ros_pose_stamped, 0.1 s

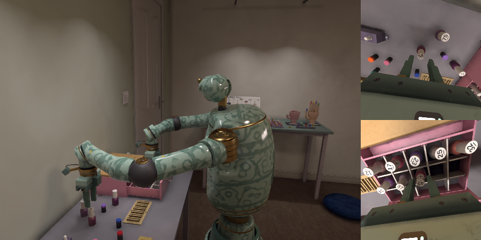R 457 -42 90, 0 1 -100, 1 -100 -1, 31. L 603 323 110, 0 1 -100, 1 -100 -1, 37. Base. Camera 97 1113 661, 17 -96 -23, -98 -18 1
right_pose: {position: {x: 0.4573, y: -0.0420, z: 0.0897}, orientation: {x: -1.000, y: -0.004, z: -0.002, w: 0.003}}
right_gripper: {position: 0.0306}
left_pose: {position: {x: 0.6028, y: 0.3227, z: 0.1099}, orientation: {x: -1.000, y: -0.007, z: 0.001, w: 0.004}}
left_gripper: {position: 0.0366}
base: {forward: 0.0000, left: 0.0000, turn_left: 0.000}

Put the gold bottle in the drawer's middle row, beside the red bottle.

right_pose: {position: {x: 0.4624, y: -0.0472, z: 0.1161}, orientation: {x: -1.000, y: -0.003, z: -0.002, w: 0.003}}
left_pose: {position: {x: 0.6026, y: 0.3228, z: 0.1099}, orientation: {x: -1.000, y: -0.007, z: 0.001, w: 0.004}}
base: {forward: -0.0001, left: 0.0000, turn_left: 0.000}
